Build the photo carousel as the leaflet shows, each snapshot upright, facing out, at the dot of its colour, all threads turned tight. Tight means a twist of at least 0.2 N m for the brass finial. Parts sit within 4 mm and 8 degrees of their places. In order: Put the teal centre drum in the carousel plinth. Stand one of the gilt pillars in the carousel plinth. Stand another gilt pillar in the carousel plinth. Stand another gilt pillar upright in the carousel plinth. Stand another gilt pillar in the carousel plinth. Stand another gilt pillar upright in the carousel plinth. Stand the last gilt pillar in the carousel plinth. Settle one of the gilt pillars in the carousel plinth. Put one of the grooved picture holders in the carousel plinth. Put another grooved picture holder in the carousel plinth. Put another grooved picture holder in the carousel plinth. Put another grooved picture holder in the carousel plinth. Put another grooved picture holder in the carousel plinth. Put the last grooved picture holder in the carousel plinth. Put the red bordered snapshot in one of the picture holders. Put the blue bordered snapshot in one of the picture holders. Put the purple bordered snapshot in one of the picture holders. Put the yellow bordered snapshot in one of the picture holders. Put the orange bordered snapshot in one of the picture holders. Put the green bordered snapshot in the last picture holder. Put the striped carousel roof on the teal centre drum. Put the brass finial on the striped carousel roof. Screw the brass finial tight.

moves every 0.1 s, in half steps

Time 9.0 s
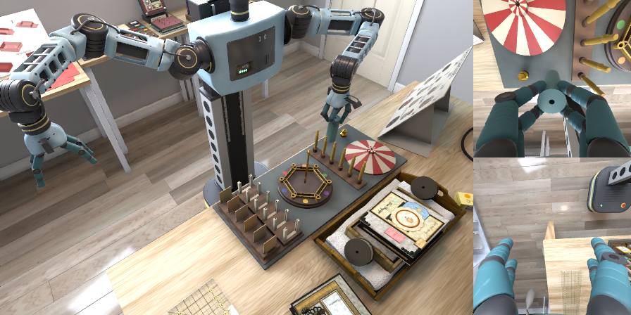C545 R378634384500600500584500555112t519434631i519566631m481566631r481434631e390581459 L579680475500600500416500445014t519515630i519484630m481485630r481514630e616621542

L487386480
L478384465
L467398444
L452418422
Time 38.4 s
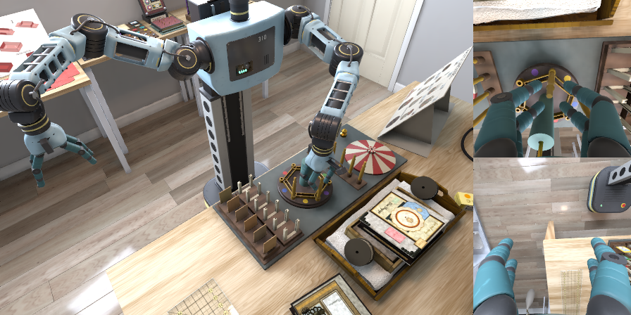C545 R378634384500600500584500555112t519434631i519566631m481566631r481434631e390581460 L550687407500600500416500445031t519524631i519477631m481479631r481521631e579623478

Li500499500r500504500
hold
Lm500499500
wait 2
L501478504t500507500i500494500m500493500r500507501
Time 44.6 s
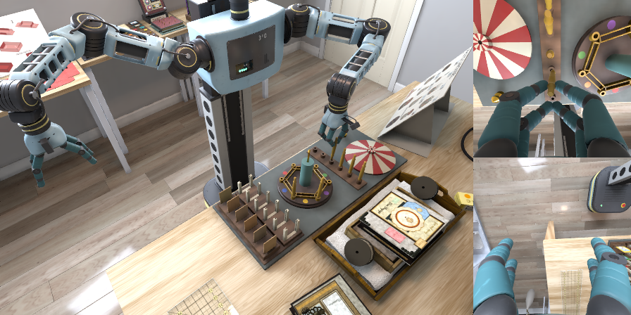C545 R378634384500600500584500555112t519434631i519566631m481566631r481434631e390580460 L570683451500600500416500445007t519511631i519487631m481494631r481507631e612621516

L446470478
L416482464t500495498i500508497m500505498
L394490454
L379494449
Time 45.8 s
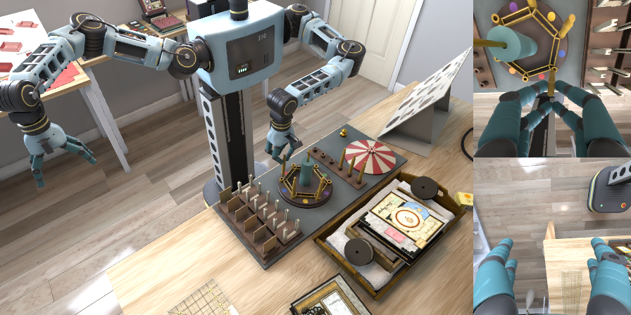C545 R378635384500600500584500555112t519434631i519566631m481566631r481434631e390580460 L523681430500600501416501445007t519510631i519487631m481494631r481507630e581622479

hold
hold
hold
hold
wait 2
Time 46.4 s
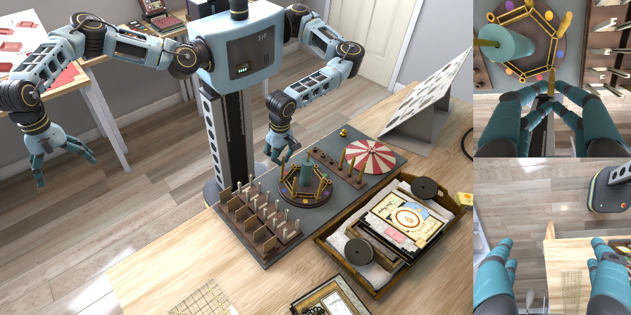C545 R378634384500600500584500555112t519434631i519566631m481566631r481434631e390580460 L522682429500600500416500445007t519510631i519487631m481494631r481507630e581623479

hold
L501500504
L501504504
L501508502
L501510502
L500508502
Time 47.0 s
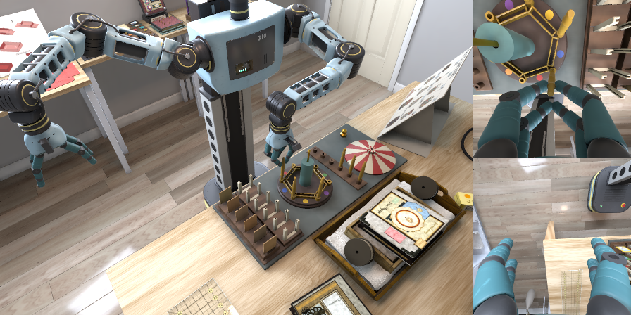C545 R378634384500600500584500555112t519434631i519566631m481566631r481434631e390580460 L522683429500600500416500445007t519510631i519487631m481494631r481507630e581623479

L500506502
hold
L501500502
hold
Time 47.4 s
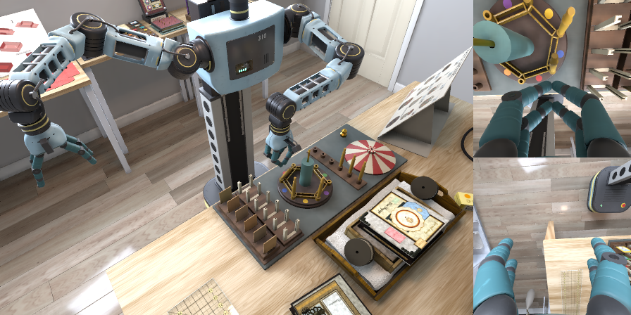C545 R378634384500600500584500555112t519434631i519566631m481566631r481434631e390580460 L522684429500600500416500445000t519506630i519493629m481494631r481507630e580624479

Lr500493497
Lt500498501i500500502m500501500r500497500
hold
L500490502i500501502r500497501
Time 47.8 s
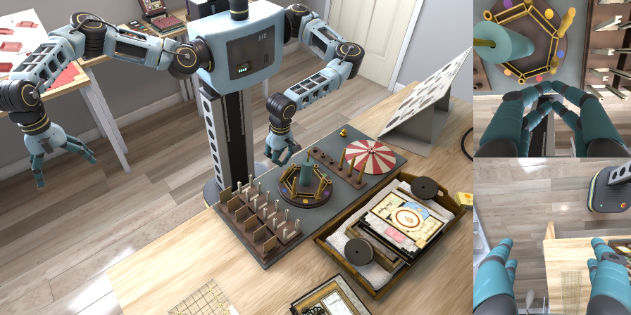C545 R378634384500600500584500555112t519434631i519566631m481566631r481434631e390580460 L522684429500600500416500445000t519506631i519492631m481494631r481507631e581624479

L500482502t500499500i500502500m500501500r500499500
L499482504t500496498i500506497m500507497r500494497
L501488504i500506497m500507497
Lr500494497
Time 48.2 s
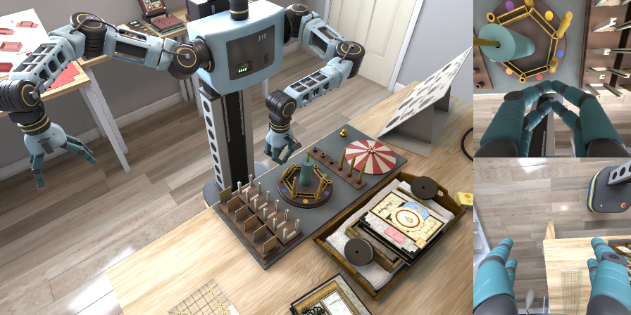C545 R378634384500600500584500555112t519434631i519566631m481566631r481434631e390580460 L522682429500600500416500445000t519505631i519493631m481494631r481506631e581623479

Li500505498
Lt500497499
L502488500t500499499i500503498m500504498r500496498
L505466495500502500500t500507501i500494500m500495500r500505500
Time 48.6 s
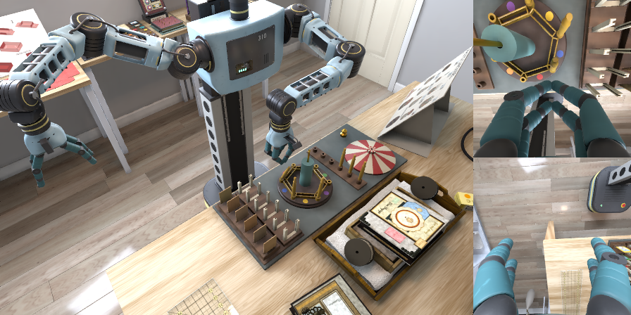C545 R378634384500600500584500555112t519434631i519566631m481566631r481434631e390580460 L522681429500600500416500445000t519506631i519493631m481494631r481506631e581623479

L510448486500504500500t500516500i500486500m500485500r500515500
L516442477500506500500t500518500i500483500m500482500r500518500
L517458473500506500500t500513500i500487501m500486500r500514500
L517486473500506500500t500506500i500493500
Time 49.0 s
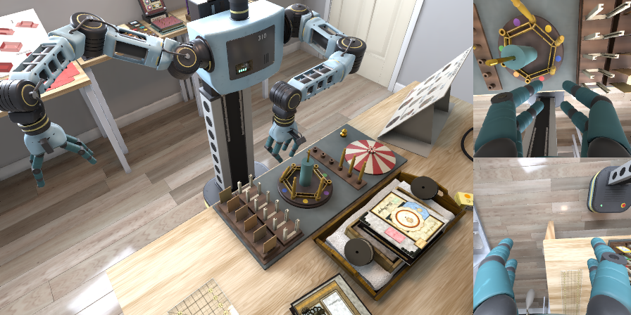C545 R378634384500600500584500555112t519434631i519566631m481566631r481434631e390580460 L524673426500600500415500448028t519523631i519478631m481479631r481521631e580618478

L513506481498506500500
hold
hold
hold
L501500502500500500500
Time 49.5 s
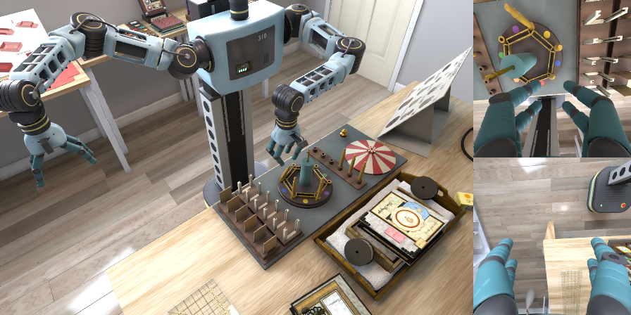C545 R378634384500600500584500555112t519434631i519566631m481566631r481434631e390580460 L526674423500600500413500450032t519524631i519476631m481476631r481524631e580619478

hold
hold
hold
L499512504
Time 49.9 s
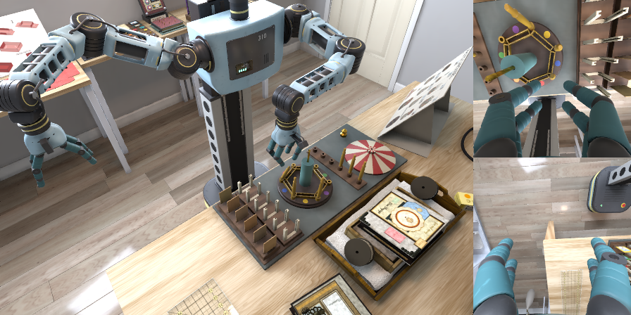C545 R378634384500600500584500555112t519434631i519566631m481566631r481434631e390580460 L526674423500600500413500450032t519524631i519476631m481476631r481524631e580619478

L499528504
L499540504
L501544504
L499544504
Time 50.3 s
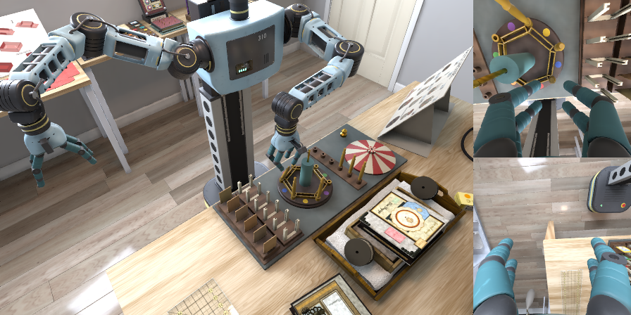C545 R378634384500600500584500555112t519434631i519566631m481566631r481434631e390580460 L526681423500600500413500450032t519524631i519476631m481476631r481524631e579621478

L501540504
L500526502
hold
hold
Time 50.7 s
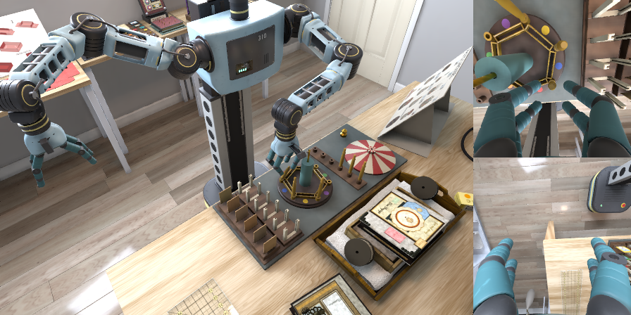C545 R378634384500600500584500555112t519434631i519566631m481566631r481434631e390580460 L526685423500600500413500450032t519524631i519476631m481476631r481524631e579624478

hold
Lt500495500i500505500m500505500r500495500
hold
Lt500495500m500505500r500495500
Lt500495500i500505500m500505500r500495500
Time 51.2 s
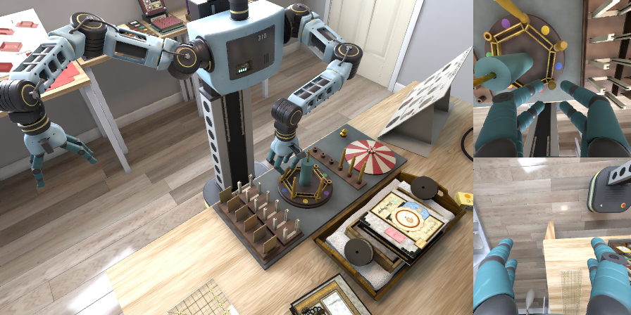C545 R378634384500600500584500555112t519434631i519566631m481566631r481434631e390580460 L526685423500600500413500450022t519519631i519480631m481481631r481519631e579624478

Lt500495500i500505500m500505500r500495500
Lt500495500m500505500r500495500
Lt500495500i500505500m500505500r500495500
Lt500495500i500505500m500505500r500495500
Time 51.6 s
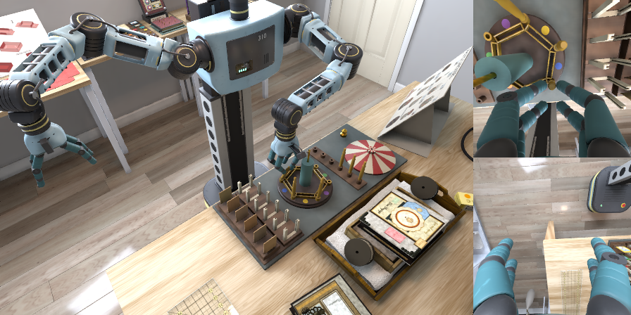C545 R378634384500600500584500555112t519434631i519566631m481566631r481434631e390580460 L526685423500600500413500450011t519513631i519486631m481486631r481514631e579624478

Lt500495500m500505500r500495500
Lt500499500i500500501m500505500r500495500
L501500504i500499500m500505500r500495500
Lm500505500r500495500
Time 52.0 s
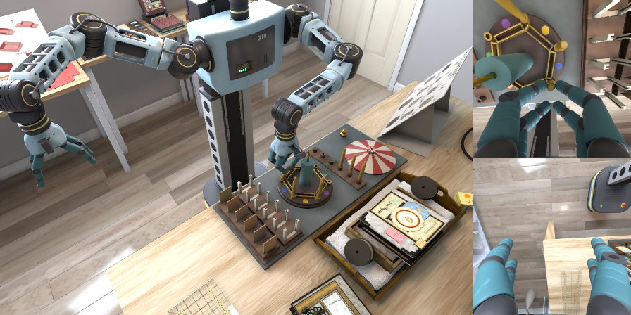C545 R378634384500600500584500555112t519434631i519566631m481566631r481434631e390580460 L526685423500600500413500450010t519512631i519485632m481492631r481508631e579624478

Lt500499500i500503499r500497500
Lt500495499i500508498m500504498r500496498
Lt500494498i500510497m500506497r500494497
Lt500495498i500507498m500504497r500496497
Lt500494498i500508498m500505498r500495498
